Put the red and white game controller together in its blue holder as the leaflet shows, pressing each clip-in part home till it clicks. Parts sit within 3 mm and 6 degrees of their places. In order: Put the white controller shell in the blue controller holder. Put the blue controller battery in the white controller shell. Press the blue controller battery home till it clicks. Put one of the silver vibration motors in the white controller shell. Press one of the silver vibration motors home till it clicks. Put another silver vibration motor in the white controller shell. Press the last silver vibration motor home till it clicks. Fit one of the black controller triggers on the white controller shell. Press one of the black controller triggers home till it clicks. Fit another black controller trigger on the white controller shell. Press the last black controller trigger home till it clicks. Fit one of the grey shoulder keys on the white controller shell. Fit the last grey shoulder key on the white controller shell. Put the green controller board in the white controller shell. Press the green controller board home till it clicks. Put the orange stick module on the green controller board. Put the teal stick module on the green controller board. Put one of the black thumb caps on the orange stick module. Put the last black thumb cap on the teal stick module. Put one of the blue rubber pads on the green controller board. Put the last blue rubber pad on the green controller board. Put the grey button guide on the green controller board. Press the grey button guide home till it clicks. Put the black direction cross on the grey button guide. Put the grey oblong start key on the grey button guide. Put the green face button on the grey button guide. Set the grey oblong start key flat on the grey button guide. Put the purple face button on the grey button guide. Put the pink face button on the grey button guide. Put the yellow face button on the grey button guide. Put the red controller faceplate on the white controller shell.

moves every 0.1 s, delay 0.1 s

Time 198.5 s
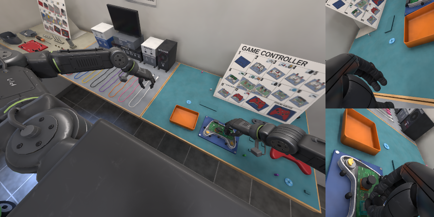C559 R577631293501600503448498585007t513527604i520547606m505546605r492535550l482534546e623557214 L477614352500600500402500480025t512480605i520442605m505442605r492466555l482467550e394554309 E529559

R500502500
R500502500
R500502500
R500502499
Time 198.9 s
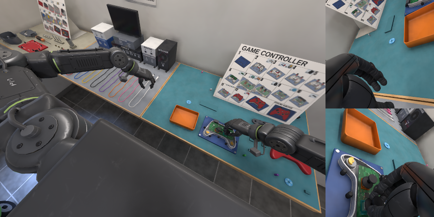C559 R577631294501600503448498585007t513527604i520547606m505546605r492535550l482534546e623557214 L477614352500600500402500480025t512480605i520442605m505442605r492466555l482467550e394554309 E529559

R499503499
R499505498
R500506499
R500506499
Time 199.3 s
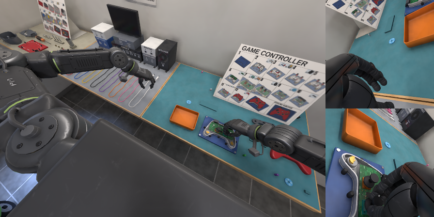C559 R577633294500600503448498585006t513527604i520547606m505546605r492535550l482534546e623558215 L477614352500600500402500480025t512480605i520442605m505442605r492466555l482467550e394554309 E529559

R500505499
R500499499t502505499
hold
Rl501500499
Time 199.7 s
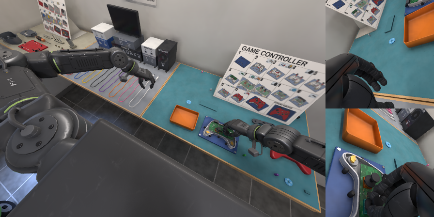C559 R577633294501600503448498585007t513527604i520547605m505546605r492535550l482534546e623558215 L477615352500600500402500480025t512480605i520442605m505442605r492466555l482467550e394554309 E529559

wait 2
R500500499
Rt501504499
Rt500502500i500498500
R500499499t500499500i500501500m500501500
Ri500502500
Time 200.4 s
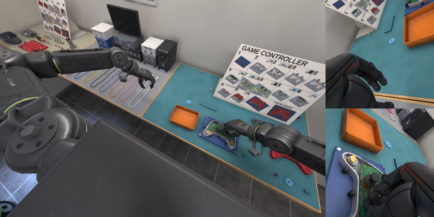C559 R577633294501600503448498585007t513527605i520547606m505546605r492535550l482534545e623558215 L477614352500600500402500480025t512480605i520442605m505442605r492466555l482467550e394554309 E529559

Rt500498500i500503500m500502500
Rt500498500i500503500m500503500
Rt500495500i500507500m500507500r500500501l500500501
Rt500492500i500510500m500510501r500500502l500499502
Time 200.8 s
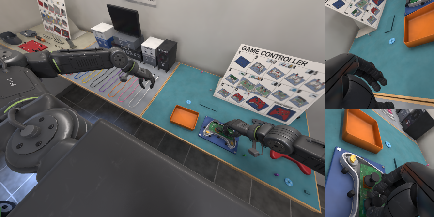C559 R577633294501600503448498585012t513524605i520550606m505549605r492535550l482534545e623558215 L477614352500600500402500480025t512480605i520442605m505442605r492466555l482467550e394554309 E529559

Rt500495500i500508500
Rt500499500r500500502l500499502
Ri500501500l500499502
Rt500502500r500500502l500500501
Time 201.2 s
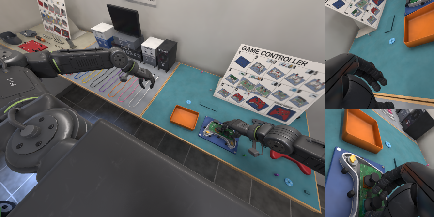C559 R577633294501600503448498585025t513520605i520558606m505558606r492534553l482533549e623558215 L477614352500600500402500480025t512480605i520442605m505442605r492466555l482467550e394554309 E529559

Rl500500502
Rr500500502
R500499499
R500496499
R500492498r500499501
R501485497
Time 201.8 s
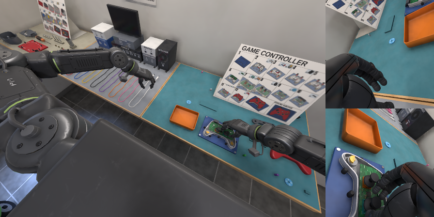C559 R577632294501600503448498585025t513521605i520558606m505558606r492534555l482533550e623557214 L477614352500600500402500480025t512480605i520442605m505442605r492466555l482467550e393554309 E529559

R504480494500498500500
R515480485500495500500
R527484474499490500500
R540491462499485500500
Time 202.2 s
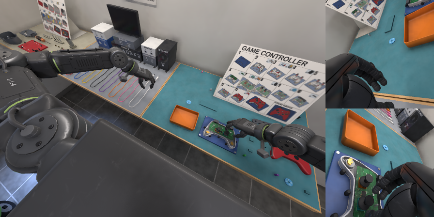C559 R581626290501600502444499583025t513521605i520558606m505558606r492534556l482533550e623554207 L477615352500600500402500480025t512480605i520442605m505442605r492466555l482467550e394554309 E529559

R549497453499481500500
R554501448499479501500
R556503446499478501500
R557504445499478501500
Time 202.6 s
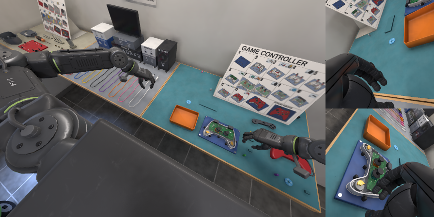C559 R598626274501600502427499569025t513521605i520558606m505558606r492534556l482533550e620555191 L477614352500600500402500480025t512480605i520442605m505442605r492466555l482467550e393554309 E529559

R557504445499478500500
R557504445499478500500
R556505446499478500500
R553508449498479500500
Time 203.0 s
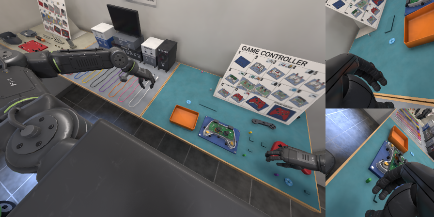C559 R616627257500600502413499549025t513521605i520558606m505558606r492534556l482533550e618556182 L477614352500600500402500480025t512480605i520442605m505442605r492466555l482467550e394554309 E529559

R547511454498481499500
R538516463498485499500
R528520473499489499500
R517521483
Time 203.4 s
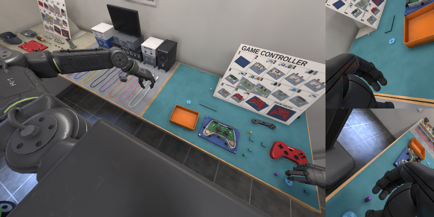C559 R630632244500600501405499532025t513521605i520558606m505558606r492534556l482533550e618556183 L477614352500600500402500480025t512480605i520442605m505442605r492466555l482467550e393554309 E529559

R509517490499496499500
R503511495
hold
hold
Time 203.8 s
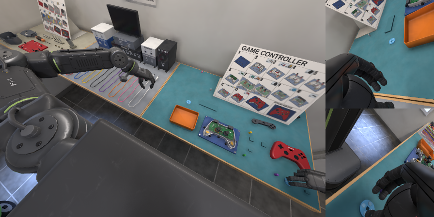C559 R632637242500600500404500528025t513521605i520558606m505558606r492534556l482533550e619557185 L477614352500600500402500480025t512480605i520442605m505442605r492466555l482467550e393554309 E529559

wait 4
R499499500
hold
hold
Rt500499500i500501500m501500499
Rt500493501i499508501m500494496
Rt500483501i497519501m499482482
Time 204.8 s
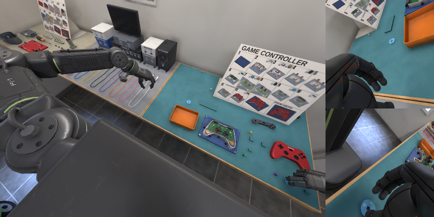C559 R632637242500600500404500528025t513520605i520559606m505558605r492534556l482533550e619557186 L477614352500600500402500480025t512480605i520442605m505442605r492466555l482467550e393554309 E529559

Rt500474499i495525499m499481469
Rt500476497i494522497m501487467
Ri495513497m501495478
hold
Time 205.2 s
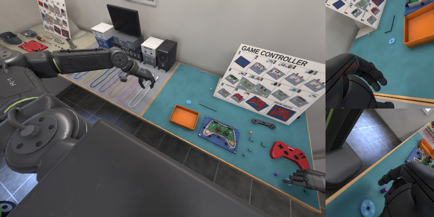C559 R632637242500600500404500528055t513494604i515586605m505537571r492534556l482533550e619557186 L477614352500600500402500480025t512480605i520442605m505442605r492466555l482467550e393554309 E529559

Rt500497500m501499495
Rm500500496
hold
hold
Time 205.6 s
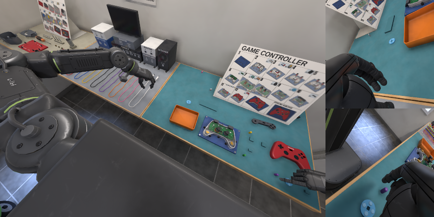C559 R632637242500600500404500528061t513489603i513589604m505536563r492534556l482533550e619557186 L477614352500600500402500480025t512480605i520442605m505442605r492466555l482467550e393554309 E529559

Rt500509500i500495501
Rt500513497i500490499
Rt500515490i500489495
Rt500513487i500487488
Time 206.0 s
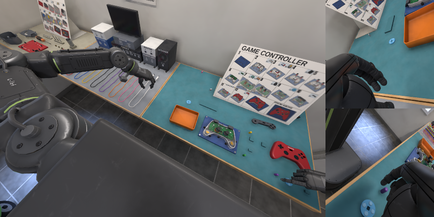C559 R632637242500600500404500528042t513503601i513579603m505536562r492534556l482533550e619557186 L477614352500600500402500480025t512480605i520442605m505442605r492466555l482467550e393554309 E529559

Rt500510490i500489488
Rt500504495i501491492
Rt500503498i500497497
hold
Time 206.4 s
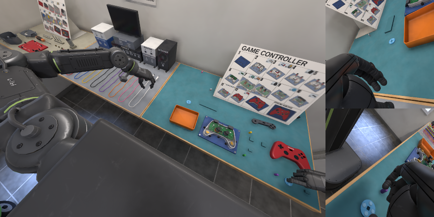C559 R632637242500600500404500528027t513512591i513567591m505536562r492534556l482533550e619557186 L477614352500600500402500480025t512480605i520442605m505442605r492466555l482467550e393554309 E529559

R499501500500499500500t500504500i500498500m500500499r500500499l501500499
R499503500500497500500t500501500i500498500m501500500l501500500
R499507502500494500500t500501500i500498500
R499511503500490500500m500500501
R499515503500490500500
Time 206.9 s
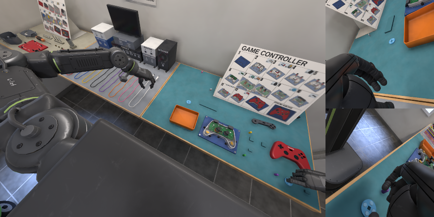C559 R632638242500600500403500524024t513514590i513565591m506536562r492534555l483533550e620558188 L477614352500600500402500480025t512480605i520442605m505442605r492466555l482467550e393554309 E529559

R500517502500492500500
R499516501t500499500
R499512500
R499508499
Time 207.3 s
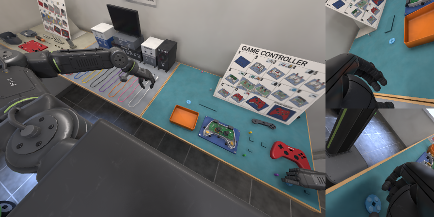C559 R632644243500600500401500516024t513514590i513565591m505536563r492534555l483533550e621560192 L477614352500600500402500480025t512480605i520442605m505442605r492466555l482467550e393554309 E529559

hold
hold
hold
hold
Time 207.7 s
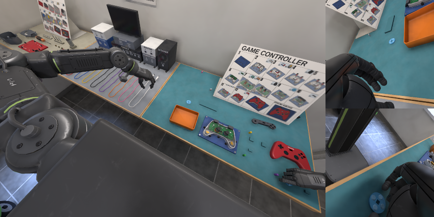C559 R632645243500600500401500516024t513513590i513565591m505536563r492534555l483533550e621560193 L477614352500600500402500480025t512480605i520442605m505442605r492466555l482467550e393554309 E529559

R500500499t501504500i501495500
R500501499
Ri501495500
R499501499t500503500i500495500
Ri500495500
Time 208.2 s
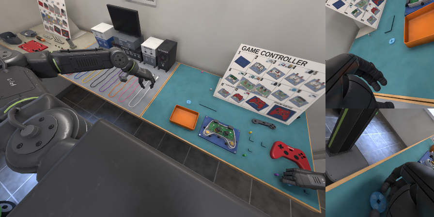C559 R632646243500600500401500516017t514518590i514559591m505536563r492534555l483533550e621560193 L477614352500600500402500480025t512480605i520442605m505442605r492466555l482467550e393554309 E529559

Rt500502500i500496500
hold
R500501499i500499500m500500499l500500499
Rm500500498r500501498
Rt500502499i500498499m500500497r500500498l500500498
Ri500497500r500500498
Rm500500498r500500498
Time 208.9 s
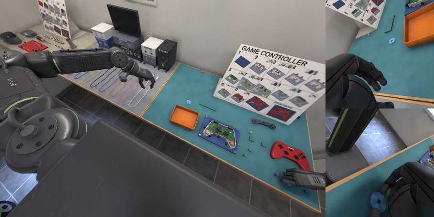C559 R632646243500600500401500516014t514519590i514557591m505536560r492534553l482533548e621560193 L477615352500600500402500480025t512480605i520442605m505442605r492466555l482467550e394554309 E529559

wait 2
R500498499m500500499l500501499
R500493500
R499484500
R496474502
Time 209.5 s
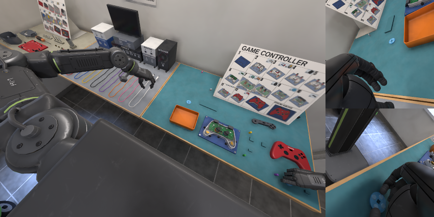C559 R632645243500600500401500516014t514520590i514556592m505536558r492534552l482534547e621560192 L477614352500600500402500480025t512480605i520442605m505442605r492466555l482467550e393554309 E529559

R489467509500501500500
R480464517500502500500
R468469529500503500500
R459477537500504500500
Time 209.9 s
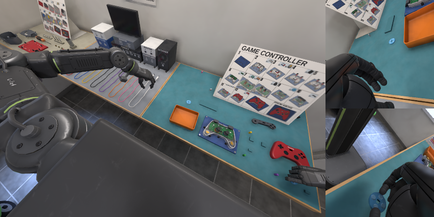C559 R628634247500600500402500517014t514520590i514556592m505536558r492534552l482534547e620557189 L477614352500600500402500480025t512480605i520442605m505442605r492466555l482467550e393554309 E529559

R452486543500505501500
R449492546500505501500
R448495547500505501500e507500528
R447497547501505501500e507499533
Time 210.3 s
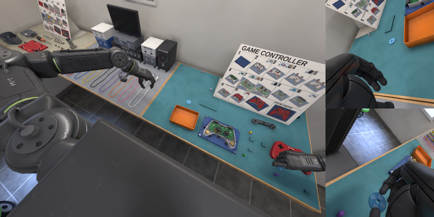C559 R613630261501600499403501522014t514520590i514556592m505536558r492534552l482534547e621557194 L477614352500600500402500480025t512480605i520442605m505442605r492466555l482467550e393554309 E529559

R447497547501506501500
R447497546501506500500
R447497546501506500500
R448497547501505501500
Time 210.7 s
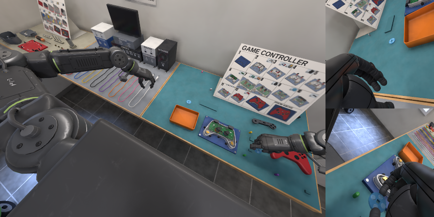C559 R596628276501600499404501528014t514520590i514556592m505536558r492534552l482534547e623557206 L477614352500600500402500480025t512480605i520442605m505442605r492466555l482467550e393554309 E529559

R447497547501505501500
R448497547501505501500e496499553
R449498545501505501500
R453500542501505500500
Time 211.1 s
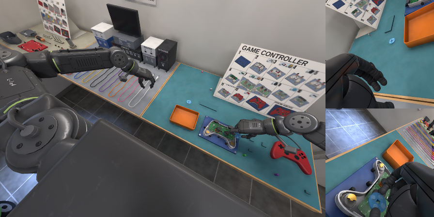C559 R579628292500600499406501534014t514520590i514556592m505536558r492534552l482534547e622557223 L477614352500600500402500480025t512480605i520442605m505442605r492466555l482467550e393554309 E529559

R460504535501504500500
R469507528501503500500
R479509518
R489509509
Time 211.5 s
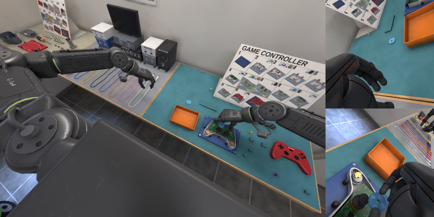C559 R567629303500600499407501537014t514520590i514556592m505536558r492534552l482534547e619559236 L477615351500600500402500480025t512480605i520442605m505442605r492466555l482467550e394554309 E529559

R495507503501501501500
hold
hold
hold
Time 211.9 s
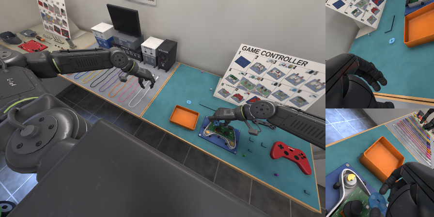C559 R565631305500600499408500538014t514520590i514556592m505536558r492534552l482534547e618560237 L477614351500600500402500480025t512480605i520442605m505442605r492466555l482467550e393554309 E529559

hold
hold
hold
R501500498
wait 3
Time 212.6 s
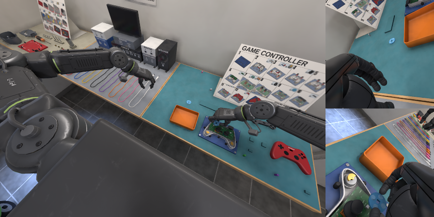C559 R565632305499600500408500538014t514520590i514556592m505536558r492534552l482534547e618560237 L477614351500600500402500480025t512480605i520442605m505442605r492466555l482467550e393554309 E529559

hold
R500501499
R500502500
R499504500
R500505499
